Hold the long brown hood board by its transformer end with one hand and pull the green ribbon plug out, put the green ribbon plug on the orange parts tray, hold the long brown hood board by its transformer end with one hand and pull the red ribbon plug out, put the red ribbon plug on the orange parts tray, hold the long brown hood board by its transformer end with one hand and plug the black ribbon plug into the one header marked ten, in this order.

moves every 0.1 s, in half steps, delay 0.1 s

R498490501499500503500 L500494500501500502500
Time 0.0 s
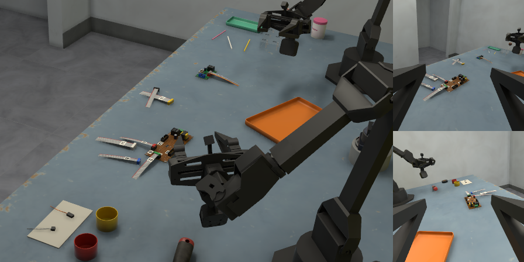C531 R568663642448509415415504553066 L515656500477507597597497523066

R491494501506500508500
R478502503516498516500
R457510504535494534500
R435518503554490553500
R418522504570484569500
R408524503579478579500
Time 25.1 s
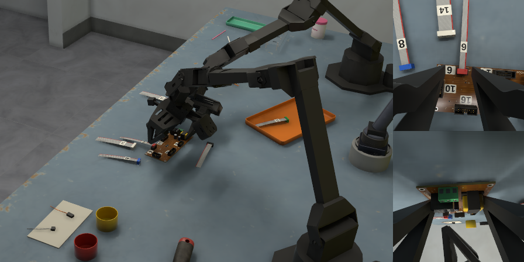C531 R508709580463566435591510459045 L492703568465591520550501587027

L504508509
L502510511501504502500
L502510511
L501510509
hold
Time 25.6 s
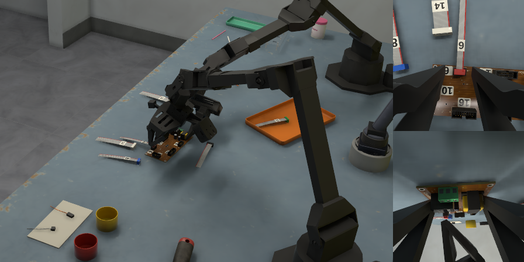C531 R508709580463566435591510459045 L493705569465592520550501586027

hold
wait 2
L492458510508502504500
L487432513512500507500
L489450509509500506500
L491476504505498504500
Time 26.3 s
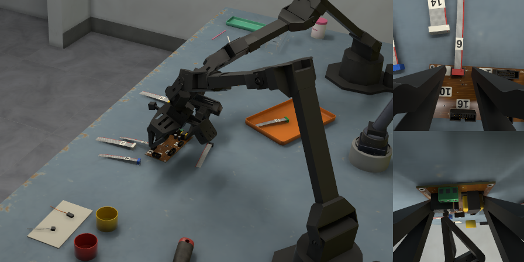C531 R508709580463566435591510459045 L493706569465592520551501586027

L492486503
L494492502
hold
L496492501
hold
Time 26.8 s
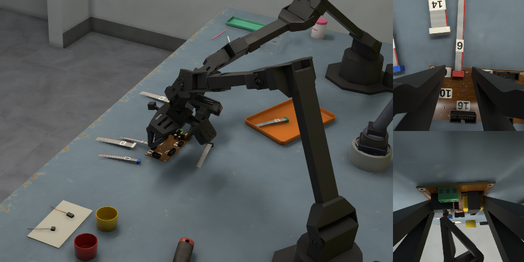C531 R508709580463566435591510459045 L493706569465591520551500586027

hold
L491454508508500504500
L489428512510500508500
L491446508508500504500
L492470506505500504500
L493482504
L493486504505500504500
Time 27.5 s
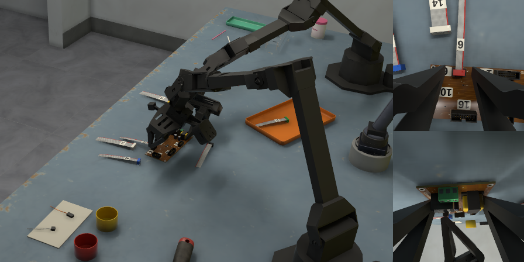C531 R508709580463566435591510459045 L493706569465592520551500586027

hold
hold
L494454509508500504500
L493430514509500506500
L496446512506500506500
L497470509505502504500
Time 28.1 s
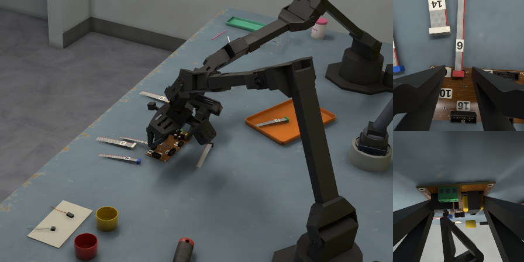C531 R508709580463566435591510459045 L493706569465591521551500586027

L498482508505502504500
L497486509
L497488507
hold
hold
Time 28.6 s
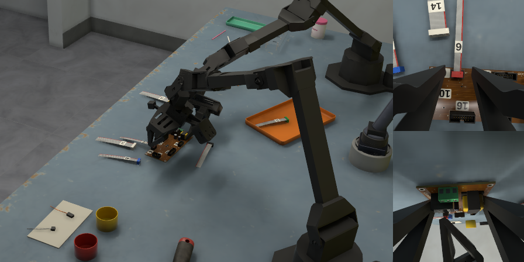C531 R508709580463566435591510459045 L492706570465591521551500586027

L499490503
hold
hold
hold
L498488504501500502473
hold
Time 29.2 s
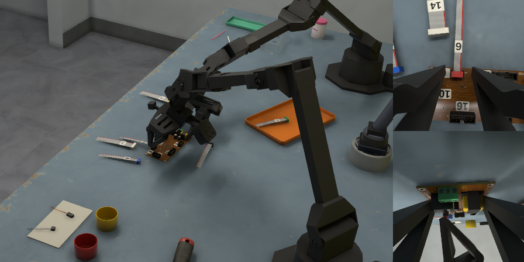C531 R508709580463566435591510459045 L493706570465591521551500586025

hold
L499488506504500502500
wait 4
L494466506511500502500
L488446508518500502500
L487434509526500502500
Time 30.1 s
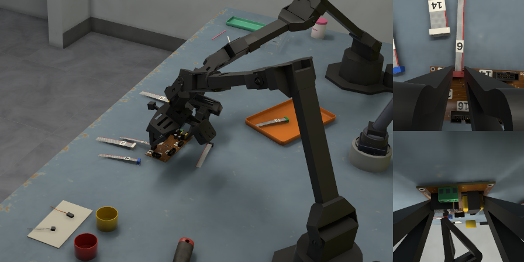C531 R508709580463566435591510459045 L492706569465591521551500586011

L486430512527500501500
L488442515516500506500
L489454517501500512500
L491456518489500519500
L491452518482502524500
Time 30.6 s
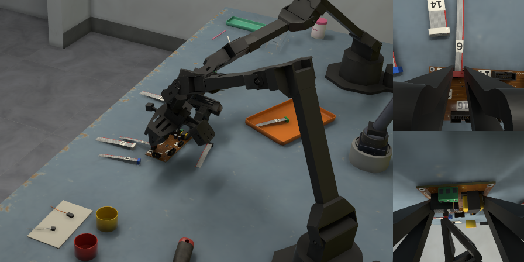C531 R508709580463566435591510459045 L492706569467591526551494586011

L487442516493502519500
L491440511507502510500
L490444507522500500500
L488444508530500494500
L489442505531500496500
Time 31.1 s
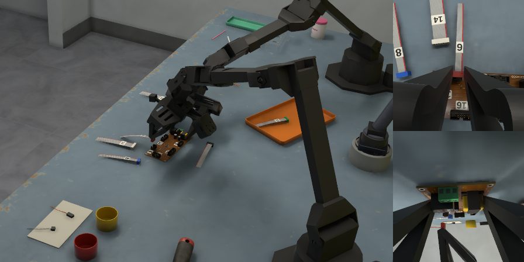C531 R508709580463566435590510459046 L492702571461590520552503585011

L492444506523500499500
L496464508504500507500
L498480508488500511500
L499484510481500515500
L501488512479500516500
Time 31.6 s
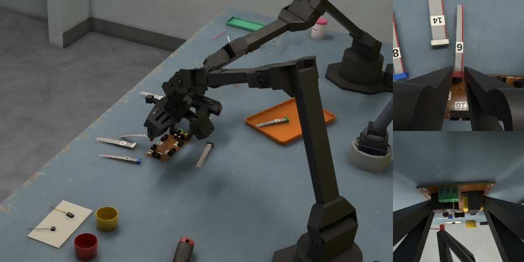C531 R508709580463566435591510459046 L491701570464590526552496586011

hold
hold
hold
hold
L500458500507500500500
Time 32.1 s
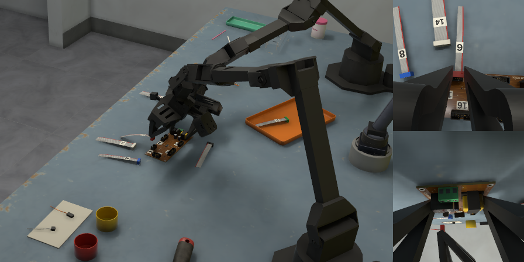C531 R508709580463566435591510459046 L492701571459590517551508585011

L507432493513500498500
L527418479517500496500
L550406467518498495500
L571408455518488498500
L584420449513474498500
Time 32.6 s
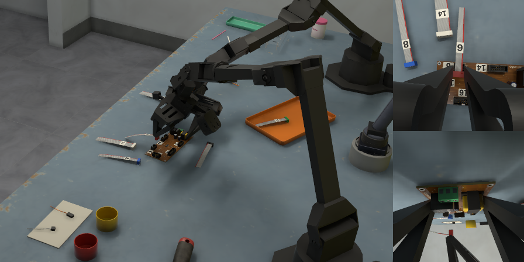C531 R508709580463566435591510459046 L495698568463591519551503586011

L584432453510452501500
L577446461508434502500
L568466472506420501500
L560484479502412499500
L558486483500408500500
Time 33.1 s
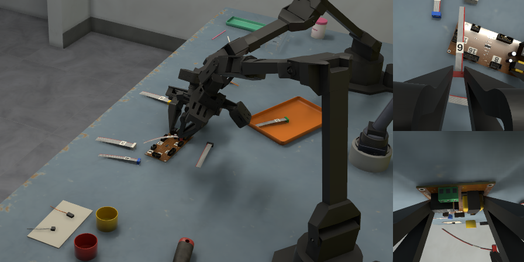C531 R508709580463566435591510459046 L510692559461592509519499598011

L558486486500408500500
L559490487500408500500
L560488489502408499500
L560488493502408499500
L560488496502408499500
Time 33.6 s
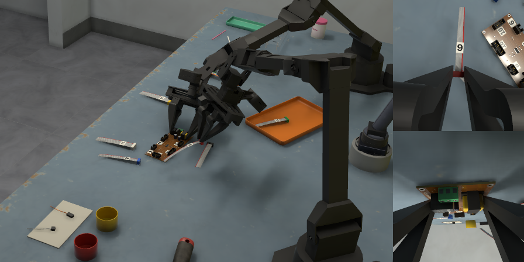C531 R508709580463566435591510459046 L523692554466592482451499587011

L561490498502406499500
L562492499502406499500
L564492506502404496500
L564492510502404496500
L562492517502402496500
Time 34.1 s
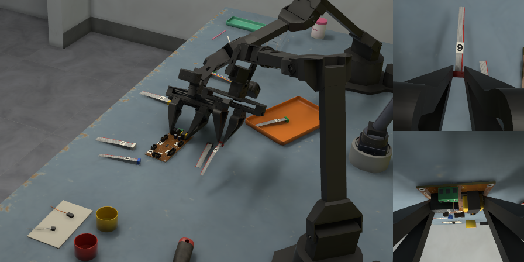C531 R508709580463566435591510459046 L533691553482593467411499545011

L557492520503402498500
L554492527503402498500
L552492531503402498500
L550494539505402497500
L548492543505404497500
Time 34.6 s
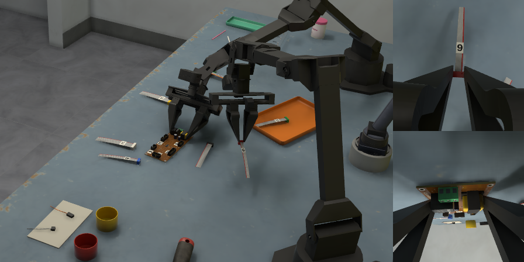C531 R508709580463566435591510459046 L545692556507593464402500479011

L547480545509404496500
L544470548512404497500
L542468549512404497500
L540470550511406498500
L540468553512406499500
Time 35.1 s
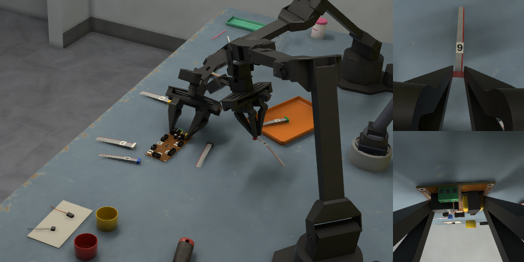C531 R508709580463566435591510459046 L554692563529593478436501423011

L541468554513406498500
L540468557513406498500
L539468555513406498500
L536470558513404498500
L534476559513404498500
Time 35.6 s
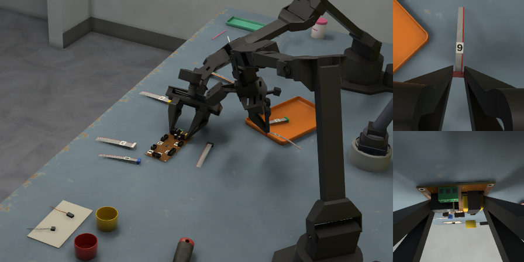C531 R508709580463566435591510459046 L562693573537593500496502400011

L536498560509408499500
L536518565506414498500
L537524574507432500500
L533524579507452500500
L528534570506472501500
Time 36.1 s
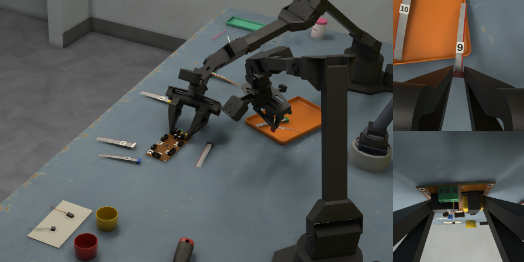C531 R508709580463566435591510459045 L568697584530592523555503416011

L519532557
L512534536504496499500
L508534516502500499500
L506526508
L503516505
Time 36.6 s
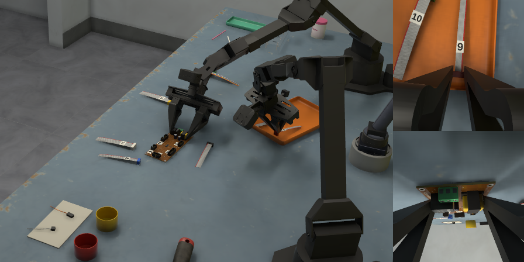C531 R508709580463566435591510459045 L571706592527592527564503423011

L502510503
hold
L502510499498500501500
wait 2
L502492503501500502500
L500478507506500501516
L501474509
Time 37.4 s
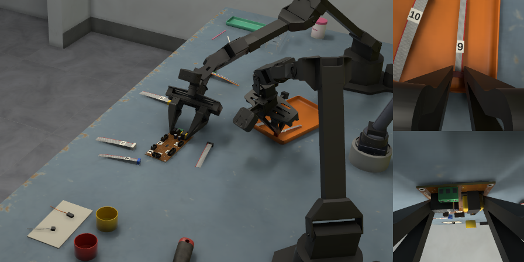C531 R508709580463566435591510459045 L572707593528592528564504424011

hold
hold
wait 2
L494454502507498503500
L483432492508492502500
L467408472508484502500
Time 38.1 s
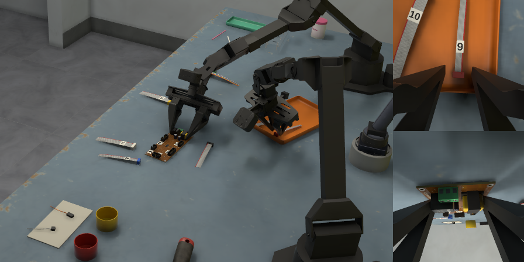C531 R508709580463566435591510459045 L571707593527592528565504424027

L448388451509474503500
L424392433509466503500
L402408426509460503503
L381428430509458503500
L365446441509456503500
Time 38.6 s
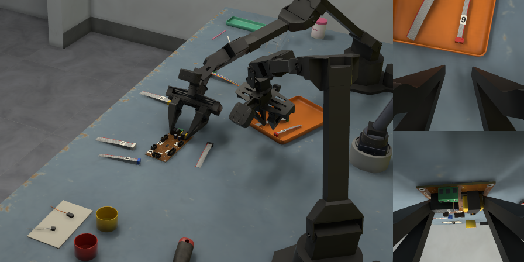C531 R508709580463566435591510459045 L562697583522592531576504435029

L354472465508456502500
L351496486506456501500
L365510506504460499500
L384526520504466499500
L415534521504478499500
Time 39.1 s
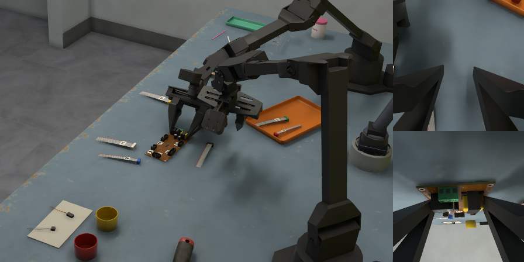C531 R508709580463566435591510459045 L537695575513592537591504458030

L442534517506486501500
L468530509503492501500
L486524504
L494512502
L497504502503500501500
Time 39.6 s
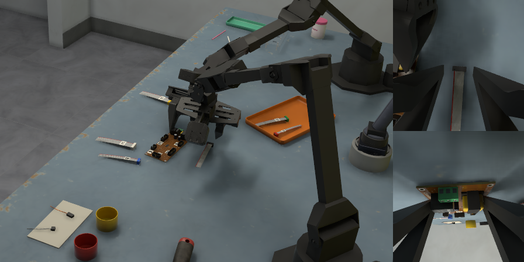C531 R508709580463567435591510459045 L527703576510592538595503468030

hold
hold
L501500504
L503502505500500500500
L506506508500502500500
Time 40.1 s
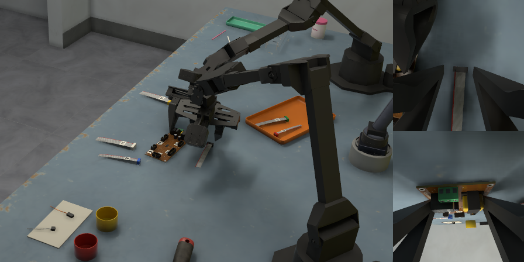C531 R508709580463566435591510459045 L526704577510592538595503468030

L507508510
L503506512
L502502513
L499498513
hold
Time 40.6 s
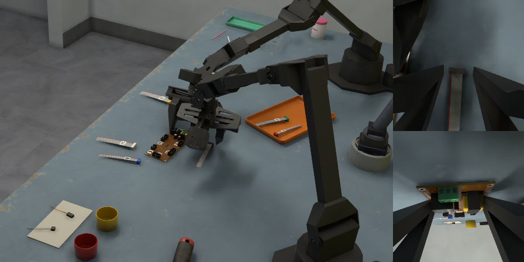C531 R508709580463567435591510459045 L528707577511592537594502467030

hold
hold
L493458514509502503500
L490438514512500507500
L492454510509500503500
L493478507507500503500
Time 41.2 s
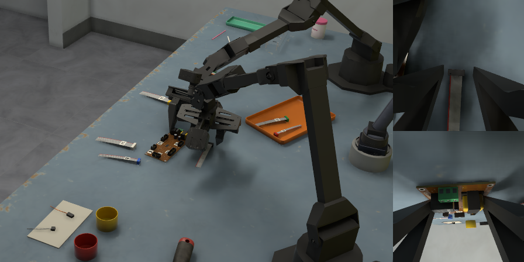C531 R508709580463567435591510459045 L528708577511592537594502467030

L493488504
L494494506
L495496503504498502500
hold
hold
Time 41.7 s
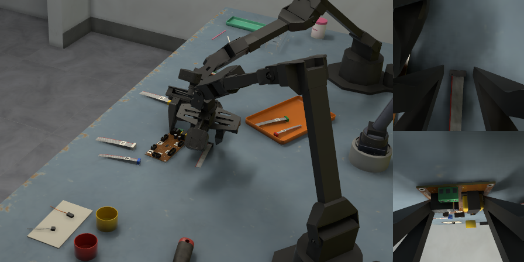C531 R508709580463567435591510459045 L527708577511592538594503466030

L496460508507500503500
L494438513509500506500
L497454509507500503500
L498476508504498502500
L498488508
L498492508504500502500
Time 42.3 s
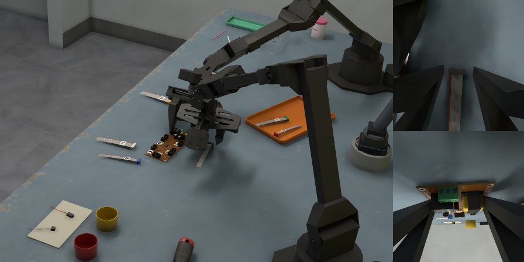C531 R508709580463567435591510459045 L528707577511592537594502467030

hold
hold
L499494506503500501470
hold
hold
L499494506
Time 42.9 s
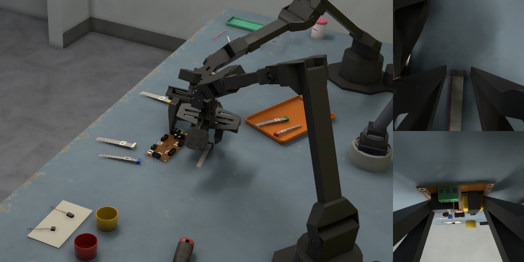C531 R508709580463567435591510459045 L527707577511592538594503467020

hold
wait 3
L499494506503500501510
L499494506503500501508
hold
hold
